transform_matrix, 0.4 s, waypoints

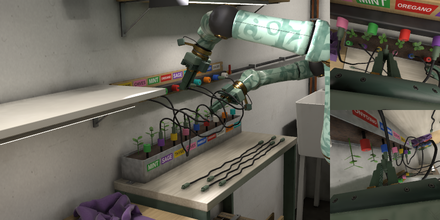R 595 -75 1029, 44 77 -47, -87 49 -1, 12. L 608 109 1145, 45 15 -88, 0 -99 -17, 12. Base. Camera -202 1384 1362, 57 -80 -20, -82 -57 -4
right matrix: -0.218 -0.871 0.440 0.595 -0.412 0.491 0.768 -0.075 -0.885 -0.014 -0.466 1.029; gripper: 0.012
left matrix: 0.894 0.002 0.449 0.608 -0.073 -0.986 0.149 0.109 0.443 -0.166 -0.881 1.145; gripper: 0.012
base: 0.000 0.000 0.000

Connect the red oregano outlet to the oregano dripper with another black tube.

right matrix: -0.219 -0.871 0.440 0.617 -0.412 0.491 0.768 -0.087 -0.885 -0.013 -0.466 1.024; gripper: 0.001
left matrix: 0.894 0.002 0.449 0.613 -0.072 -0.986 0.149 0.085 0.443 -0.166 -0.881 1.140; gripper: 0.000
